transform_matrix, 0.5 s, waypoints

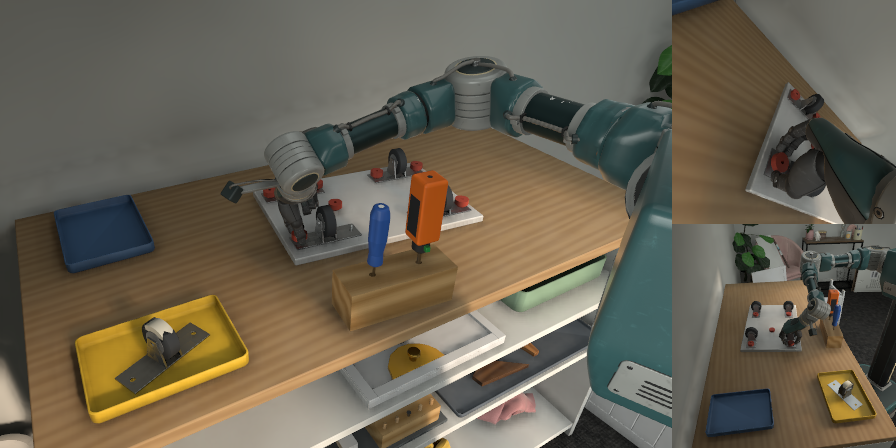R 609 -119 40, -14 -16 -98, 77 -64 0, 28, tips 15 26 124, 24 68 125, 6 70 125, -9 41 58, -22 40 52. Base. Camera 128 501 557, 46 -71 -54, -83 -55 3
matrix: 0.626 0.767 -0.139 0.609 0.750 -0.641 -0.163 -0.119 -0.214 -0.003 -0.977 0.040; gripper: 0.028; thumb: 0.015 0.026 0.124; index: 0.024 0.068 0.125; middle: 0.006 0.070 0.125; ring: -0.009 0.041 0.058; little: -0.022 0.040 0.052
base: 0.000 0.000 0.000

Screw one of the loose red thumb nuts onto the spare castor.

matrix: -0.405 0.911 0.078 0.606 0.890 0.413 -0.192 -0.120 -0.207 -0.008 -0.978 0.039; gripper: 0.027; thumb: 0.015 0.028 0.124; index: 0.024 0.065 0.125; middle: 0.006 0.065 0.125; ring: -0.010 0.040 0.066; little: -0.021 0.039 0.060
base: 0.000 0.000 0.001
